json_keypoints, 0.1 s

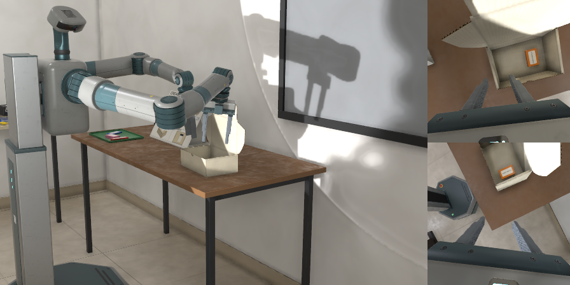R 542 -424 198, 0 21 -98, 86 -49 -11, 80. L 617 -57 147, 11 -1 -99, -9 -100 0, 62. Base. Camera -518 -2315 652, 48 85 -21, 87 -49 0
{"right": {"points": [541.5, -449.7, 314.7, 498.5, -399.5, 202.8, 585.0, -448.6, 192.2]}, "left": {"points": [603.5, -55.9, 266.6, 613.3, -98.1, 147.5, 621.0, -16.7, 147.4]}, "base": [0.0, 0.0, 0.000]}

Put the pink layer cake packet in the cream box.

{"right": {"points": [541.7, -449.3, 314.7, 498.7, -399.4, 202.6, 585.2, -448.6, 192.2]}, "left": {"points": [591.3, 21.8, 261.8, 595.3, -20.6, 142.4, 612.1, 59.4, 142.5]}}
